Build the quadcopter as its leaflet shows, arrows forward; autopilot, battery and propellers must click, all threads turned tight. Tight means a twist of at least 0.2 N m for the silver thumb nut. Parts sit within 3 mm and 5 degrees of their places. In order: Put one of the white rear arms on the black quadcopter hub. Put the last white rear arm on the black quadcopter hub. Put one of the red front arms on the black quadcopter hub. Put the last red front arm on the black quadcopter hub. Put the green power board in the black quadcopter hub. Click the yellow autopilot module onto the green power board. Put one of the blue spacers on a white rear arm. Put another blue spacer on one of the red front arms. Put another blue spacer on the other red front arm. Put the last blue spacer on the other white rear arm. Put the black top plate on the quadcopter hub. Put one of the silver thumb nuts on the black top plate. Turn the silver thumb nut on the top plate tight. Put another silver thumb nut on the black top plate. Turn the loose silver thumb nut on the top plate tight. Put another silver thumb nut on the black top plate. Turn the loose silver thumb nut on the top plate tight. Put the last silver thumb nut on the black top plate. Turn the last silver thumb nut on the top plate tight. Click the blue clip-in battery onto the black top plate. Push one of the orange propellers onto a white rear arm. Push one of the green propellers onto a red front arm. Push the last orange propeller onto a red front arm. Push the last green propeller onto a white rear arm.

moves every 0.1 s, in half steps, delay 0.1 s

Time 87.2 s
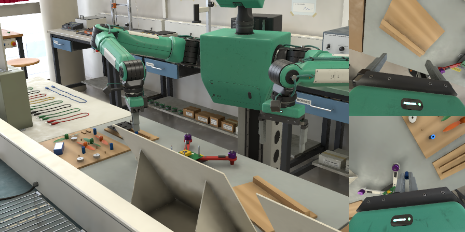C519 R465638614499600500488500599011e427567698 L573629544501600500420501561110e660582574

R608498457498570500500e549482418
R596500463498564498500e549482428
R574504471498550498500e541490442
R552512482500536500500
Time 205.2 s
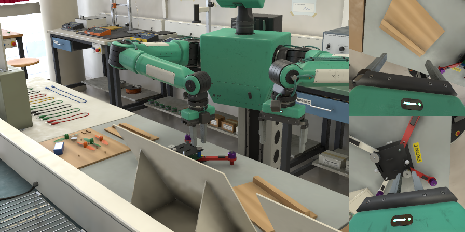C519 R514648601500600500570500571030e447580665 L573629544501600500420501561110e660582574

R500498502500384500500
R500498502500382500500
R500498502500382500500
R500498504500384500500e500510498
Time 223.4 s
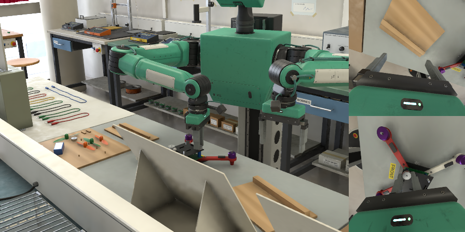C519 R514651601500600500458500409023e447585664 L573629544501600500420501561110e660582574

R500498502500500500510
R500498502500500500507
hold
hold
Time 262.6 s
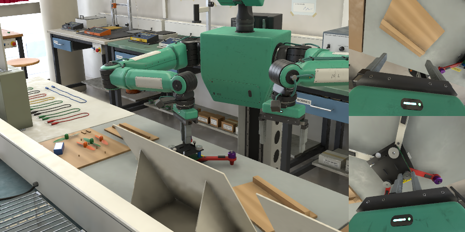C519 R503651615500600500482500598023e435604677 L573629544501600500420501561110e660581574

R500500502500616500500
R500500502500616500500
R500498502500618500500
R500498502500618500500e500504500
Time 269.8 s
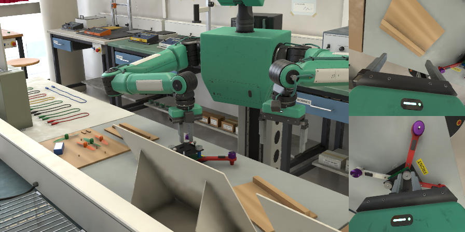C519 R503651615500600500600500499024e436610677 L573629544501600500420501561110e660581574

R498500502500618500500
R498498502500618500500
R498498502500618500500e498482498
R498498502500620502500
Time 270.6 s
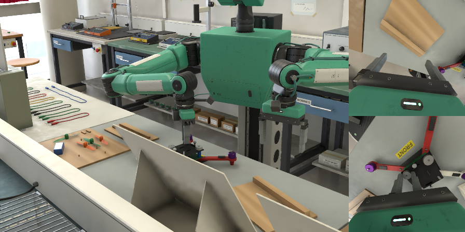C519 R503651615499600500495500400024e436610677 L573629544501600500420501561110e660581574

R500498502500576500500
R500498502500548500500
R500498502500518500500
hold
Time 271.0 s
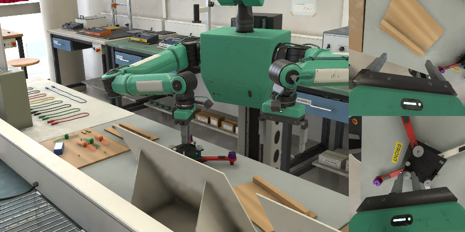C519 R503651615500600501467500406023e437611677 L573629544501600500420501561110e660581574

hold
R500498502498500500510
R500498502498500500507
hold
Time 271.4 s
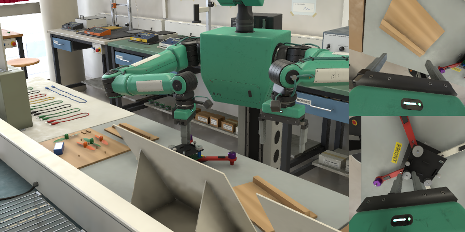C519 R503651615499600500467500406033e437611677 L573629544501600500420501561110e660581574

hold
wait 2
R500494502
R498486502
R494472504500496500500
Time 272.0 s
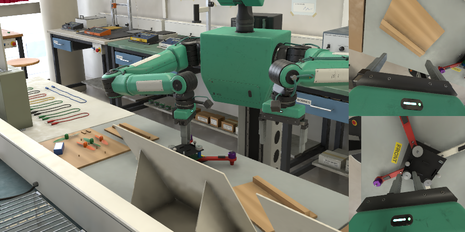C519 R503650615500600500467500406030e437610677 L573629544501600500420501561110e660581574

R486462506500490500500
R468466510500478500500e480460518
R448478512500464500504e468450534
R426488519500450500500
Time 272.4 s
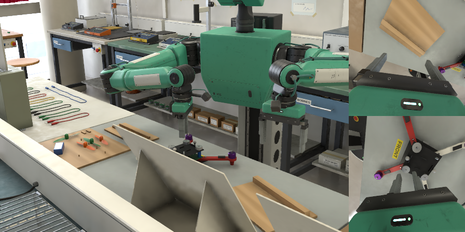C519 R498644616499600500479500402030e432602682 L573629544501600500420501561110e660581574

R408496521500436500500
R396498523500428500500
R390498523500422500500
R390498525500420500500
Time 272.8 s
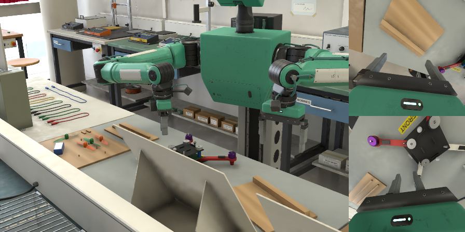C519 R477643620500600500528500404034e424601697 L573629544501600500420501561110e660582574

R390498525500420502500
R390498523500420502500
R390498523500420500500
R388498525500420500500
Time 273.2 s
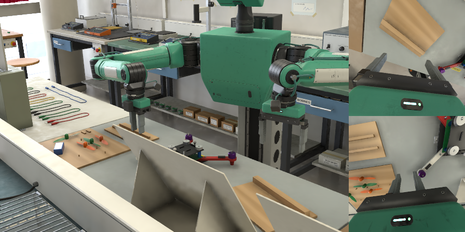C519 R453643625500600500577500437034e419600712 L573629544501600500420501561110e660582574

R388498525500420502500
R390498523500420502500
R390498523500420500500
R390498523500420500500
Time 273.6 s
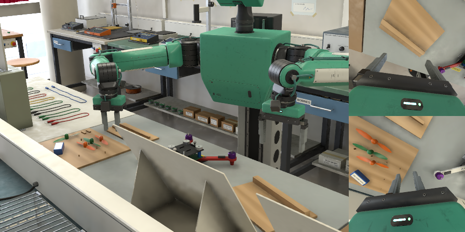C519 R426643631500600501600500500034e416599723 L573629544501600500420501561110e660582574

R390498523498420502500e496488526
R390498523498420502500
R390498525500420500500
R390500525502420500500
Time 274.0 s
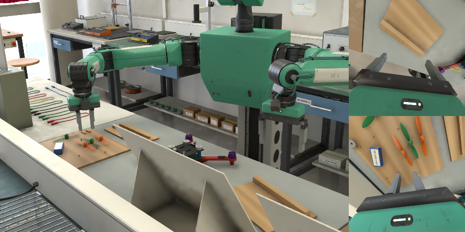C519 R404642636500600500587500550034e416597728 L573629544501600500420501561110e661581574

R390500523500420502500
R392500523500420502500
R394502523500422502500
R402512519500428502500
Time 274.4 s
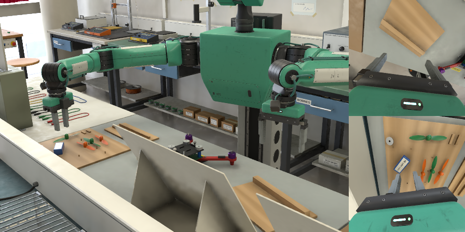C519 R380643641501600500543499590034e416596726 L573629544501600500420501561110e661581574

R412524517500436502500
R434538515500448502500
R454548510500464502500
R476546506500480502500
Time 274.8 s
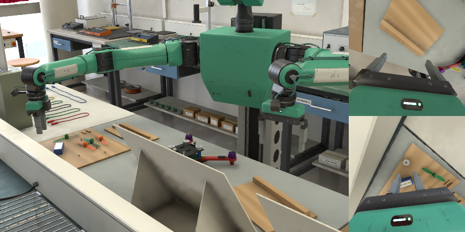C519 R363650645501600500501500600034e417599720 L573629544501600500420501561110e661581574

R490540502500490500500
R498524502
R502510500
hold
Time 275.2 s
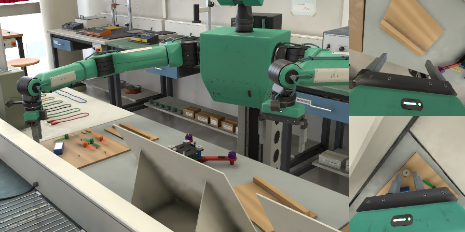C519 R360657645501600500494500600034e417601719 L573629544501600500420501561110e661581574

R502500502
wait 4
R504498500
R506498500
hold
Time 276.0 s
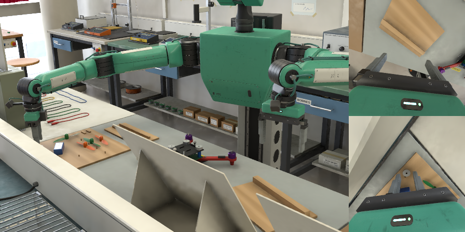C519 R361658645501600500494500600034e417601719 L573629544501600500420501561110e661581574

hold
hold
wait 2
R502504500
R502512500
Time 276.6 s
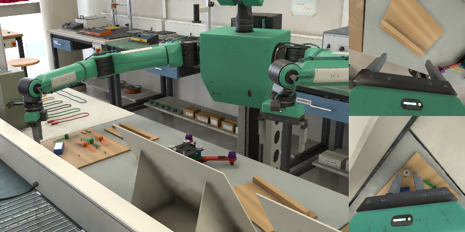C519 R361659645501600500494500600034e417601719 L573629544501600500420501561110e661581574

R502520502
R502524502
R502520502
R504512502
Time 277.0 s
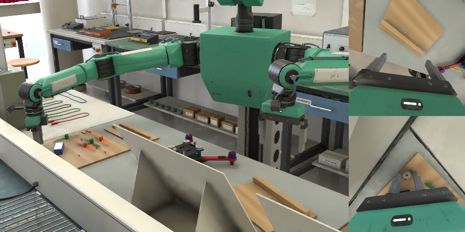C519 R361663645501600500494500600034e418603719 L573629544501600500420501561110e661581574

hold
R502498502500500502466
hold
hold
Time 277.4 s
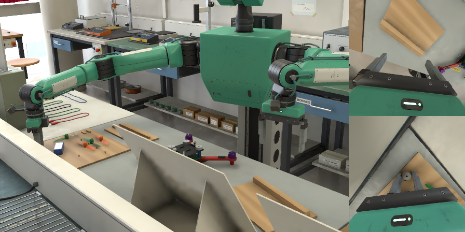C519 R361664645500600501494499600023e417604719 L573629544501600500420501561110e661581574

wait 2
R502494500
R502488500
R504474500
R508458500500498500500
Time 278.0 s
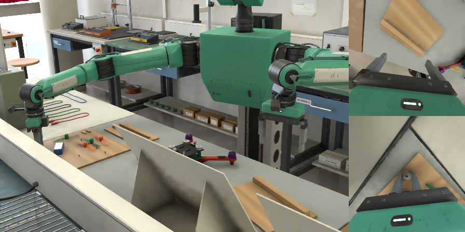C519 R361661645500600500494500600023e417603719 L573629544501600500420501561110e661581574

R522442496500492500500
R538432490500486500500
R560430481500478498500
R580434471500472498500
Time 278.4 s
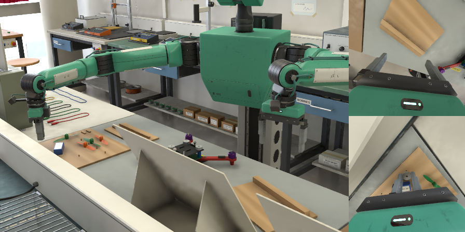C519 R367650643500600500486500599023e416598722 L573629544501600500420501561110e661581574

R598450465500464500500
R608466463500460498500
R614482461500458498500
R616492459500456498500e504498480
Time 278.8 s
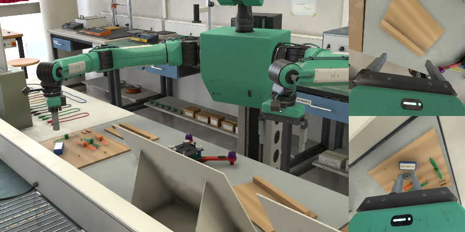C519 R391640633499600500456500590023e416596722 L573629544501600500420501561110e661581574

R616498459500456498500e504498472
R616498459500458498500
R616498459500458498500
R614496459500456498500
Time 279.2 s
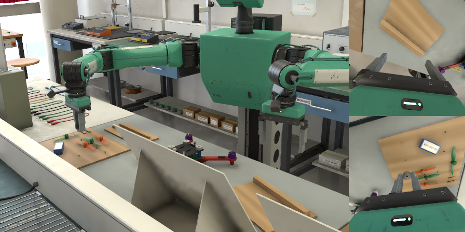C519 R413640625500600500432500574023e417595716 L573629544501600500420501561110e660582574

R614500461500456500500
R614500461500458500500
R614500461500458498500
R614498461500458498500
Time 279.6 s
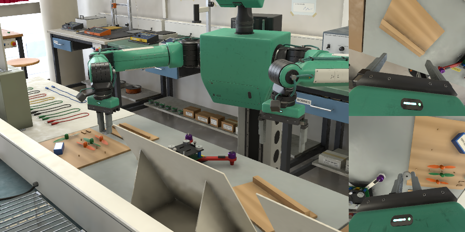C519 R437640615499600500412499548023e421596704 L573629544501600500420501561110e660582574

R614498461500458500500
R614498461500458500500
R614498461500456500500
R612498461498456500500
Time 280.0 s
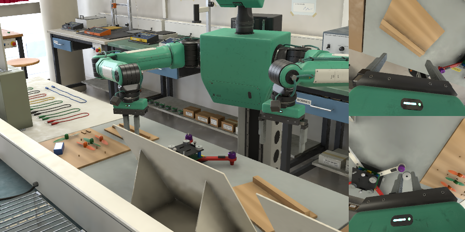C519 R465640604499600501401499513023e428596688 L573629544501600500420501561110e660582574

R612498461498458498500
R610498461500460498500
R600498465500462500500
R588500471498466500500
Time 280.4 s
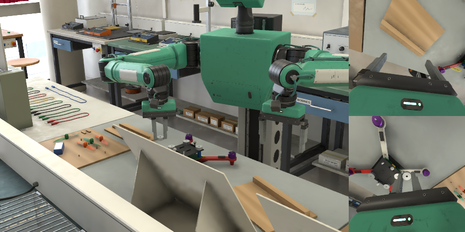C519 R489640595500600501402500482023e439596672 L573629544501600500420501561110e660582574

R568506479498474500500
R548514486500482500500
R526522492500490498500
R512528498500494498500
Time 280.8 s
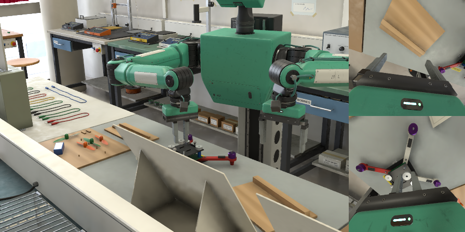C519 R500642591499600500405500468023e445597665 L573629544501600500420501561110e660582574

R504522502
R500512502
hold
hold
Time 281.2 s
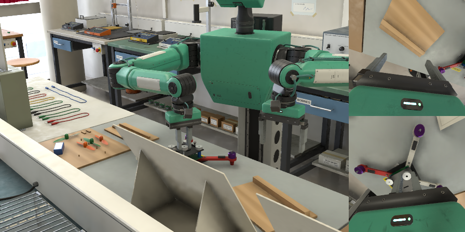C519 R501647591500600500406500466023e446599665 L573629544501600500420501561110e660582574

hold
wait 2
R496498506
hold
hold
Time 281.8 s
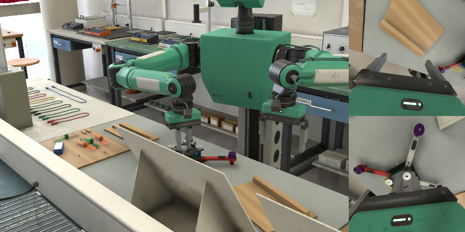C519 R500647591500600500406500466023e445599665 L573629544501600500420501561110e660582574

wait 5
R500500502
R500504502
R500508504
R500512504
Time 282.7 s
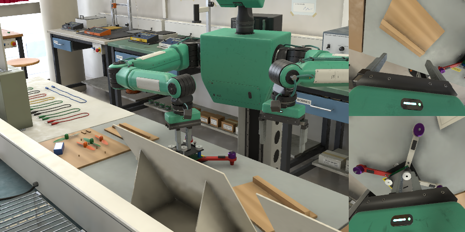C519 R501647591500600500406500466023e445600665 L573629544501600500420501561110e660582574

R500512504
R500512502
R500508502
R500504504
